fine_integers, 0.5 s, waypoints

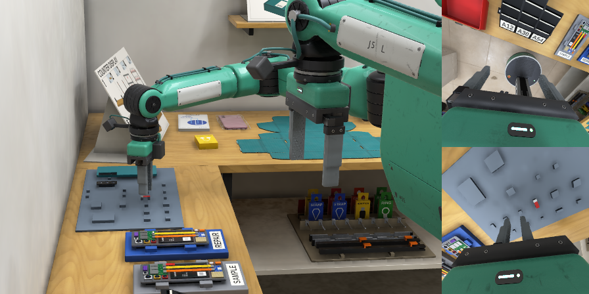R 562 -498 60, -1 -1 -100, -48 -88 1, 22. L 449 202 333, 0 0 -100, 0 -100 0, 110. Camera 845 1102 649, -27 -92 -29, -96 28 1
56226,-49777,5999,30361,-7749,-114,2233,44871,20203,33282,-31403,-6,30,11000

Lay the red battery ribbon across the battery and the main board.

56019,-55025,5315,31281,-2663,-45,2233,44865,20191,33279,-31411,-11,16,11000
